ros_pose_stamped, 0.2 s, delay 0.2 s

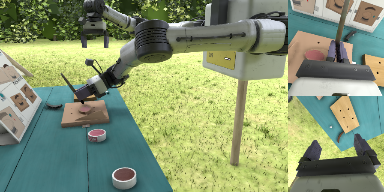R 555 -297 238, 6 12 -99, 92 -38 1, 94. L 639 -82 68, 91 10 -40, 11 -99 0, 8. Base. Camera 601 846 330, -22 -93 -29, -97 24 -1
right_pose: {position: {x: 0.5553, y: -0.2969, z: 0.2382}, orientation: {x: -0.829, y: -0.555, z: -0.059, w: 0.036}}
right_gripper: {position: 0.0940}
left_pose: {position: {x: 0.6389, y: -0.0824, z: 0.0681}, orientation: {x: -0.836, y: -0.047, z: -0.546, w: 0.031}}
left_gripper: {position: 0.0085}
base: {forward: 0.0000, left: 0.0000, turn_left: 0.000}

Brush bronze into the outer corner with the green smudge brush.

right_pose: {position: {x: 0.5545, y: -0.2967, z: 0.2379}, orientation: {x: -0.829, y: -0.554, z: -0.059, w: 0.036}}
left_pose: {position: {x: 0.6351, y: -0.0637, z: 0.0657}, orientation: {x: -0.837, y: -0.047, z: -0.544, w: 0.032}}
left_gripper: {position: 0.0000}
